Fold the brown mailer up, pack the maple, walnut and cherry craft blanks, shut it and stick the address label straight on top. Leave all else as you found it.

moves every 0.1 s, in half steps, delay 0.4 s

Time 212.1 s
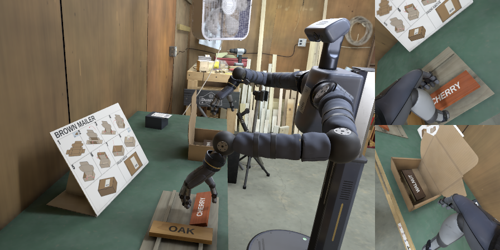C518 R554595627509599504409510460096t515488623i521606624m504606625r487607621l472604602e629557689 L517626450525597496596475485068t515495624i521412626m504412626r487412622l473411609e604562426

hold
hold
hold
L500502500t500496500i500504500m500505500r500505500l500503500
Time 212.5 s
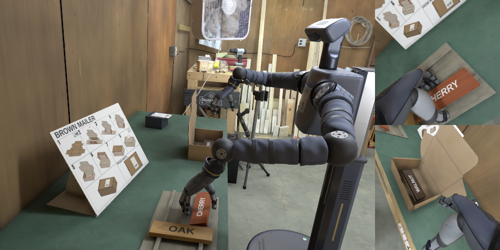C518 R554595627509599504409510460096t515488623i521606624m504606625r487607621l472604602e629557689 L517630450524597496596476485067t515495624i521413626m504412626r487412622l473411609e604563426

Ll500503500
Lt500496500m500505500l500502500
L502500499t500496500i500504500m500505500r500505500l499499499
Lt500496500i500505500m500505500r500505500l499497498
Lt500496500m500505500r500505500l499494498
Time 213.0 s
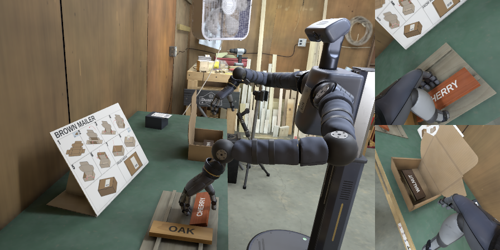C518 R554595627509599504409510460096t515488623i521606624m504606625r487607621l472604602e629557689 L517630450524597496596476485064t515493624i521414626m504414626r487414622l473414610e604563426

Lt500496500i500505500m500500499r500505500l499492498
Lt500501500i500505500m500499500r500505500
Li500505500r500500499
L500496500t500493500i500503500m500502500r500501500
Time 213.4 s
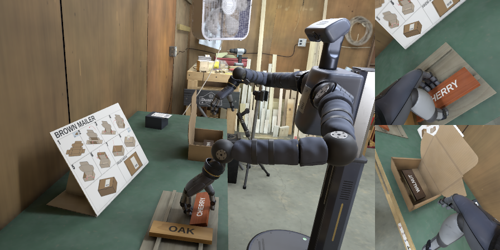C518 R554595627509599504409510460096t515488623i521606624m504606625r487607621l472604602e629557689 L517631450524597496596475485054t515488624i521419626m504420626r487420622l473418611e604563426

L500486500t501477497i500507499m500506499r500502500
L500472500t502465492i499514497m500510498r500504500l500501500
L501458502t502465491i499518496m500509498r501506499
L501444502t502465490i499521495m500512497l500501500
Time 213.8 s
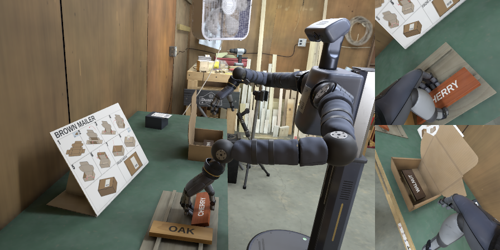C518 R554595627509599504409510460096t515488623i521606624m504606625r487607621l472604602e629557689 L517631450524597496596475485054t515490625i521423626m504420626r487423622l472410609e604563426

L500426506t501466491l500502501
L502416514
L506424537500500503500i500521496
L508444562501500504500t501465490m501511498l500499500
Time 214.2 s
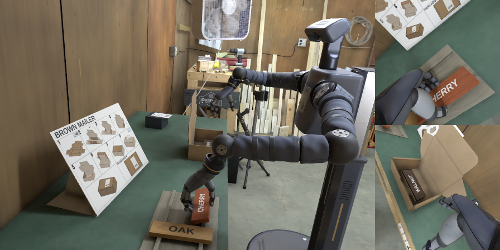C518 R554595627509599504409510460096t515488623i521606624m504606625r487607621l472604602e629557689 L517624450524597496596475485048t516484624i521421626m504421625r487422622l472411609e605560425

L511468583501500507500
L512488600502498509500
L515498606502498509500e479520513
L515498606501500507500e470522518
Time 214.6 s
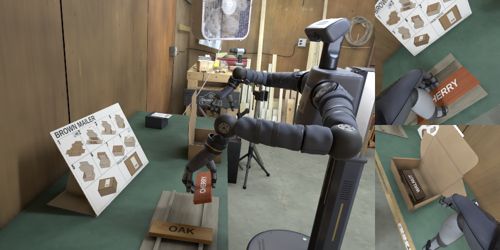C518 R554595627509599504409510460096t515488623i521606624m504606625r487607621l472604602e629557689 L518608455523597496596477485048t516485625i521422625m503422625r488423622l472413610e605557425

L515498606501500507500
L515498606504500507500
L513500605504500507500
L513500605501500507500
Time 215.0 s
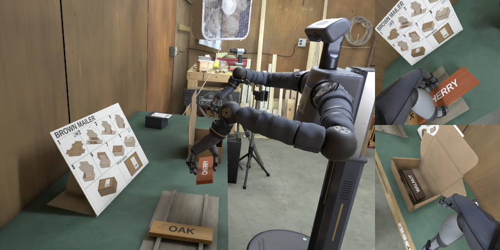C518 R554595627509599504409510460096t515488623i521606624m504606625r487607621l472604602e629557689 L520605477517599497597483486048t516485625i521422625m504422625r488423622l472412610e600561428

L515498606501500507500t500465490
L515500606502500506500
L513500605501500504500
L513500605500500506500
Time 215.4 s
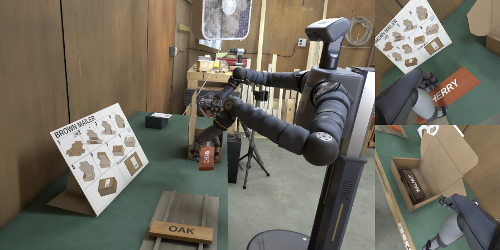C518 R554595627509599504409510460096t515488623i521606624m504606625r487607621l472604602e629557689 L523605499511599498598489485048t516485625i521422625m504422625r488423622l472412610e590570436

L513500607500500506500
L515500606501500504500e447524585
L513500605502500506500e454518587
L513500605501500507500e459518593
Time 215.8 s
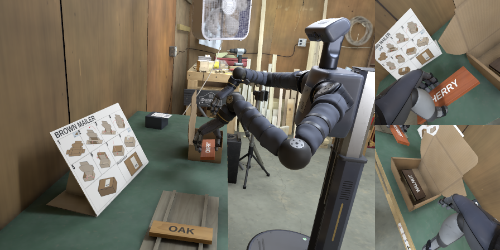C518 R554595627509599504409510460096t515488623i521606624m504606625r487607621l472604602e629557689 L526605522507600499599493486048t516485625i521422625m504422625r488423622l472412610e578579451

L515500606e463516598
L515502606501500504500e470512600
L513500605502500506500e476506597
L514500602502500506500t499465490i500520496e482502595
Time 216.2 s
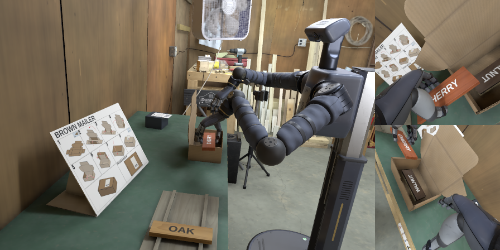C518 R554595627509599504409510460096t515488623i521606624m504606625r487607621l472604602e629557689 L529605545503600500599497486048t516485625i521422625m504422625r488423622l472412610e568584470

L513500592502500506500
L510500576501500504500
L505500543
hold
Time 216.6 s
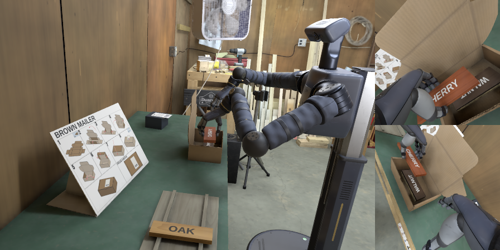C518 R554595627509599504409510460096t515488623i521606624m504606625r487607621l472604602e629557689 L532606568499600500599501486048t516485625i521422625m504422625r488423622l472412610e563586491

L502500499
hold
hold
hold
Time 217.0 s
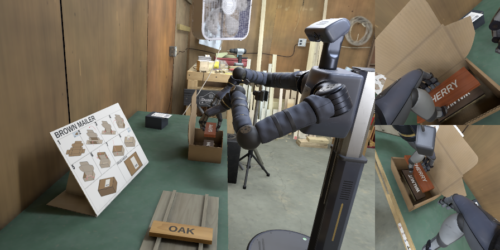C518 R554595627509599504409510460096t515488623i521606624m504606625r487607621l472604602e629557689 L533606581497600500599503486048t515485625i521422625m504422625r488422622l472412610e562586501

L499532498
L499564496
L500574494
L500566497e515522487
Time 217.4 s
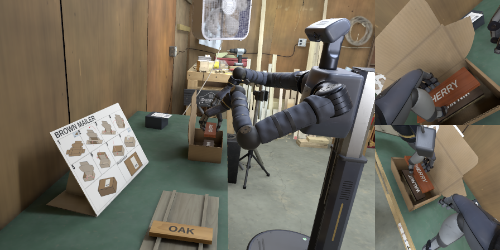C518 R554595627509599504409510460096t515488623i521606624m504606625r487607621l472604602e629557689 L533606581497600501599504486048t515485625i521422625m504422625r488422622l472412610e562586501

L500548500
L501532502t502465490r500506499
L503524500
L502520499
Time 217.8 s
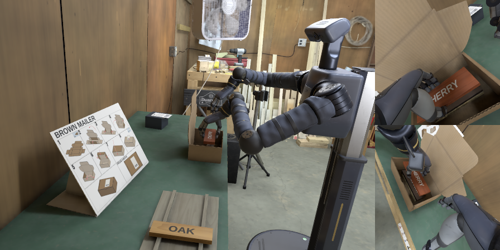C518 R554595627509599504409510460096t515488623i521606624m504606625r487607621l472604602e629557689 L533618580497600501599503486048t514485624i521422625m504422625r488422622l472412610e566592498

L499512498
L500504500
hold
hold
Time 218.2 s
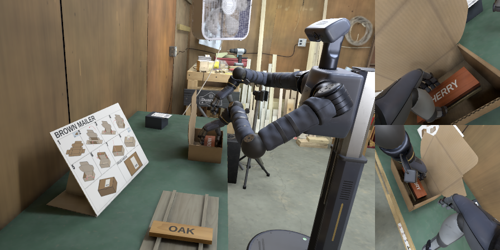C518 R554595627509599504409510460096t515488623i521606624m504606625r487607621l472604602e629557689 L533626581497600501599503486048t515485624i521422625m504422625r488422622l472412610e567594497

Rt500509501i500496501m500496500r500495500l500497502 Lt501473494i499515497m500508498r500504499
Rt500517501i500488501m500488500r500487500l500491505 Lt500491499i500505499m500503499r500501500
Rt500516501i500486501 Lt500501500i500499500m500499500r500499500
Rt500513500i500488500m500488500r500488500l501491504 Lt500502500i500498500m500498500r500498500l500498499
Rt499514500i500489500m500488500r500487500l501490503 Lt500502500i500497500m500496500r500496500l500496499
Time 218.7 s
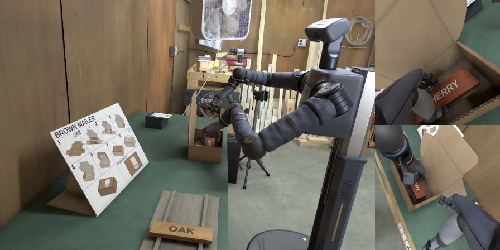C518 R554595627509599504409510460096t515488623i521606624m504606625r487606621l472604602e629557689 L533627581496600501599504486048t515485624i521422625m504422625r488422622l472412610e568594497

Rt499513500i500488500m500488500r500488500l500490502 Lt500503500i500496500m500496500r500495500l500495498
Rt500507500i500488500m500488500r500488500l500488501 Lt500510499i500490500m500490500r500490500l500490496
Rt500504500i500495500m500490500r500495500l500495500 Lt500508500i500493500m500493500r500492500l500493497
Rt500502500i500495500m500495500r500495500l500495500 Lt500504500r500495500l499493497
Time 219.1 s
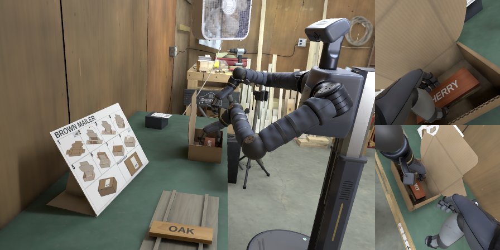C518 R554595627509599504409510460069t515507624i521590625m504592625r487591621l472594608e629557689 L533627581497600501599504486053t515488625i521420625m504420625r487421622l473413610e568594497

Rt500501500i500498500m500500499r500497500l500496500 Ll499497499
Rt501510499i500493499m500498499 Ll499499500
Rt500501500i500498500m500498500 Lt500499500l499502501
Rt501508499i500495499m500496500 Ll500504501
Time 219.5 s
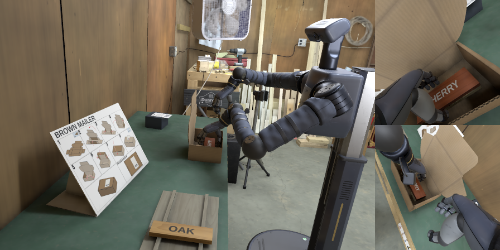C518 R554595627509599504409510460046t515517624i521578626m504577626r487579621l473582609e629557689 L533627581497600501599503486070t515496624i521412625m504412625r487411622l473407608e568594497

Rt500496500i500502500m500499500 Ll500503501
L500498500
L500486500l500501501
L500470500l500501500
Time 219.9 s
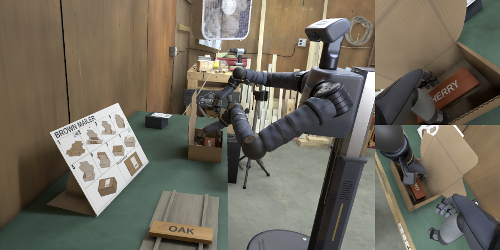C518 R554595627509599504409510460037t515522624i521573625m504575625r488576621l473578609e629557689 L533627581497600501599503486069t515495624i521412625m504411625r487411622l472407608e568594497

L500452500l501500500
L500438500l500499500
L499426493500502503500e479466503
L496424483500508503500e480464486
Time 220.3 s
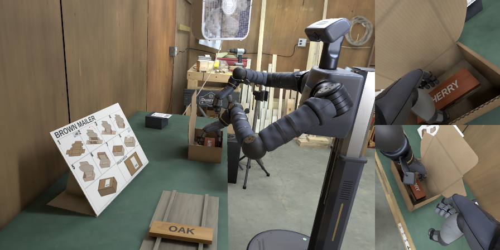C518 R554595627509599504409510460041t515519624i521575625m504575625r488576621l473578609e629557689 L533625581497600501599503486069t515495624i521412625m504411625r487411622l472409609e567593498

L489442459503518503500e489474451
L485468439505528506500e502484411
L481488426507532508500
L479496423508536509500
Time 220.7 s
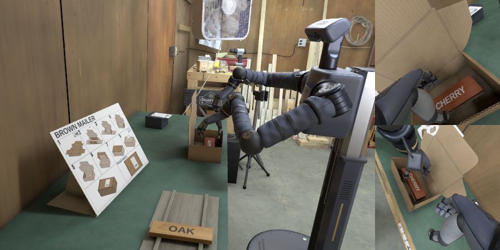C518 R554595627509599504409510460041t515519624i521575625m504575625r488576621l473578609e629557689 L533611580495600501599505485069t515495624i521412625m504411625r487411622l473410609e563587497

L479500423508536509500
R499500496 L480502422508536509500
R491506471500498497500 L480502422508536509500
R483514441502496496500 L480502422508536509500
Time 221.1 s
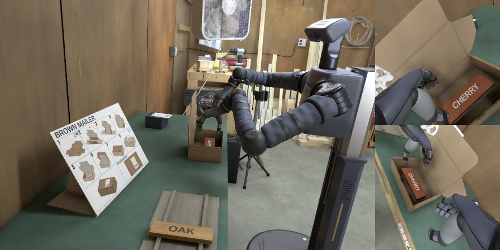C518 R554595627509599504409510460041t515519624i521575625m504575625r488576621l473578609e629557689 L529604567491599506593510465069t515495624i521412625m504411625r487411622l472409609e566584475

R475518419503496495500 L478502422507536508500
R473520410503496495500 L478502422507536508500
R472520406503496495500e415514444 L479502423508536509500
R473522407502496496500e419508440 L477500425508536509500
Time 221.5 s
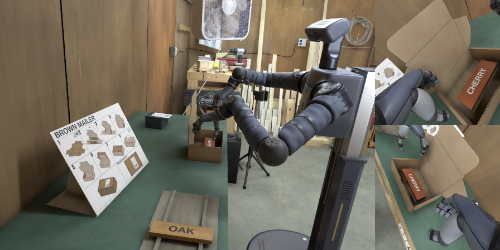C518 R553596623511599504409511459041t515519624i521575625m504575625r488576621l473578609e623559687 L525604551487598514579519442069t515495624i521412625m504411625r487411622l472409609e577579452

R471526417502496496500e432512442 L471500427508536509500
R470534431502496496500 L464504436508532509500
R465550456 L449506465507524508500
R462566483500498500500 L438510498504516505500
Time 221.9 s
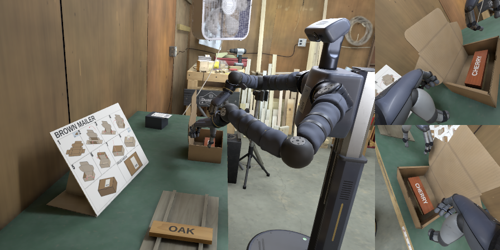C518 R547600603515599507411516457041t515519624i521575625m504575625r488576621l473578609e605562675 L520605534485596523559527424069t515495624i521412625m504411625r487411622l472409609e587570438

R466568500 L436512526501510502500e451522550
R475562505 L444512543
R487548503 L470506555
R497536500 L496502559
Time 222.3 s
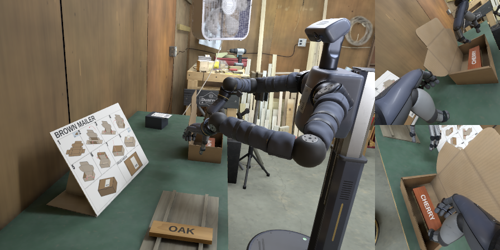C518 R540609591517598508413519455041t515519624i521575625m504575625r488576621l473578609e596568665 L511606524485594531541534415069t515495624i521412625m504411625r487411622l472409609e586572440

R503530500 L504498539
R501526502 L503498516
R504526505i500503501m500501501
R505526503
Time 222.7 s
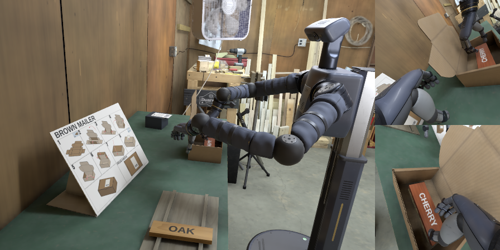C518 R535622591517598508413519455041t515519624i521575625m504575625r488576621l473578609e597572663 L501608533486594531538534414069t515495624i521412625m504411625r487411622l472409609e577575450

Ri500505502m499503502
R507524505i500507503m499504502
Ri501508502m499505502 L497502500i499499500
Ri501509502m500506502
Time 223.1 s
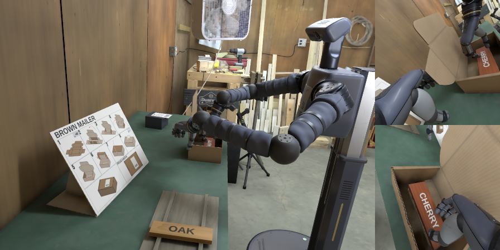C518 R535623591515599507413516454038t515519624i521571624m504573624r488576621l473578609e597573663 L502607537486594531539535414069t515495624i521412625m504411625r487411622l472409609e577575450

Ri501510502 L507502499500498500500t500491500i500508500m500508500r500508500l500509500
Ri501510502m500506502 L524502500500496500500t500488500i500512500m500512500r500512500l500512500
Ri501511502m500507502 L534502500500494500500t500488500i501511500m500512500r500512500l500510500
Ri501512502 L535502501499494498500t500496500i500501500m500501500r500506500l500503500
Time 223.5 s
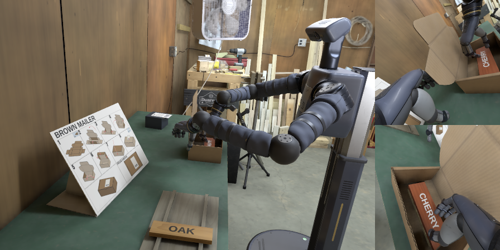C518 R535623591514599507412516454038t515519624i520571625m504573625r488576621l473578609e597574663 L502607537486594531539535414069t515495624i521411625m504411625r487411622l472409609e577575450

Ri501512502 L534502505499494498500t501486498i500507499m500503499r500503500l500502500
Ri501513502m500507502 L532502512500492500500t502475494i500513497m500506498l500501500
Ri501513501 L530502514500492500500t502474493i500515497m500509498
Ri501514501m499507501 L530502516500492500500t499509502i500497501m500500501
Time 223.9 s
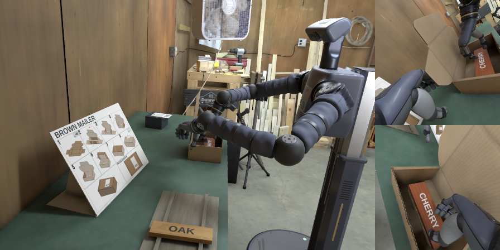C518 R535623591514599507412515454039t515519624i521572625m504574625r488576621l473578609e597573663 L508607536484594531541535416046t515484624i521423625m504423625r487423622l473421609e580574446

Ri501514501 L530502516500490500500i500492502
Ri501515501 L528502521500488500500i501490502
L526502528499486498500i501493501
Ri501516501 L520502533499482498500
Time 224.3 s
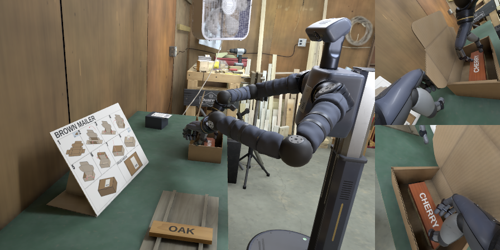C518 R535623591514599507412515454040t515519624i521572625m504575625r488576621l473578609e598573663 L515607539483594530546534418015t517460619i521432623m504429624r487424622l473422609e583573442

Rm500505502 L516502537500478500500i501497500
Ri501516501 L513502536500476500500e489532528
Ri502517501 L507502539500474500500i502499500e485536534
Rm500504502 L501502541500474500500i502500500
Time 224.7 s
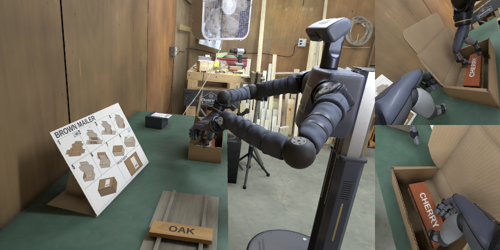C518 R535623591514599507412516454041t515519624i521573625m504576625r488576621l473578609e598573663 L522608543480594527555534423042t515481625i520423626m504425625r487424622l473422609e584576443

L496502541500476500500
Ri501518500 L491502539498476501500i501500500
Rm500503502 L487502537498474501500i500501500
Ri501519500 L483504538499472498500
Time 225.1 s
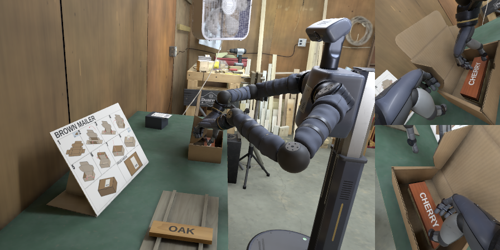C518 R535623591514599507412515454041t515519624i521573625m504576625r488576621l473578609e597574663 L525608550475594524568534435043t515481625i521423626m504425625r487424622l473422609e582583450

L479504537499472498500
L475504535500472500500
Rm500502502 L472504532500472500500i499500500
Ri500515501 L467504529497474500500
